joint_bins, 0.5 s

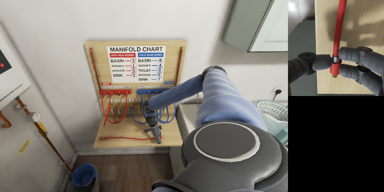R joints 61 72 -102 101 -68 -25 164, 466 -653 40, -15 -25 -96, 72 -69 6, 9, tips 0 -17 158, 15 13 159, -15 16 160. Torso joints 947. Base. Head -48 37. Camera 113 -76 978, 53 -59 -60, -74 -67 0

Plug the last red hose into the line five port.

133 136 129 151 127 113 65 0 128 130 127 128 125 127 128 126 127 128 128 128 128 128 128
